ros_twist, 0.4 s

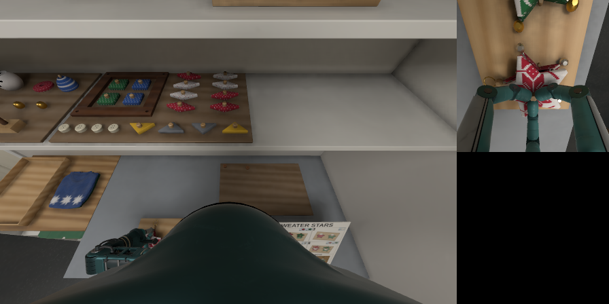R 152 396 70, 0 0 -100, -86 51 0, 7, tips 0 -11 135, 11 6 135, -10 6 135. Base. Camera 101 1 922, 56 0 -83, 1 -100 0

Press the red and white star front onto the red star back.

twist: {linear: {x: -0.002, y: 0.002, z: -0.006}, angular: {x: 0.00, y: 0.00, z: 0.00}}
gripper: {position: 0.000}
thumb: {thumb_x: 0.000, thumb_y: 0.000, thumb_z: 0.000}
index: {index_x: 0.000, index_y: 0.000, index_z: 0.000}
middle: {middle_x: 0.000, middle_y: 0.000, middle_z: 0.000}
cmd_vel: {linear: {x: 0.000, y: 0.000}, angular: {z: 0.000}}
